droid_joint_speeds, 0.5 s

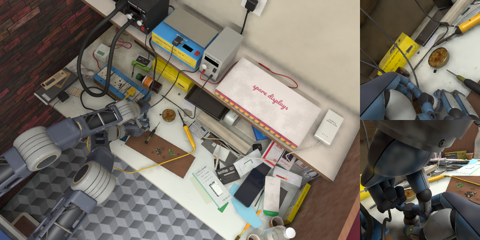R joints 4 75 37 79 47 -68 20, 913 -37 16, 83 17 -53, 21 -98 1, 19, tips 16 24 104, 20 57 105, 4 55 105, -8 36 47. L joints -18 65 -7 57 -13 22 29, 921 -31 37, 1 0 -100, -100 -3 -1, 8, tips 18 -24 91, 15 -53 92, 5 -38 53, -9 -36 47. Torso joints 469. Camera 467 -397 1248, 40 17 -90, 59 -80 11

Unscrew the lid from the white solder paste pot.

[0.00, 0.00, 0.00, 0.00, 0.00, 0.00, 0.00, 0.95, 0.000, -0.002, 0.001, 0.000, 0.004, 0.001, 0.000, 0.003, 0.001, 0.000, 0.000, 0.000, 0.00, 0.00, 0.00, 0.00, 0.00, 0.00, 0.00, 0.76, -0.004, 0.031, 0.008, -0.003, -0.035, 0.010, 0.000, 0.002, 0.009, 0.000, 0.003, 0.008, 0.000]
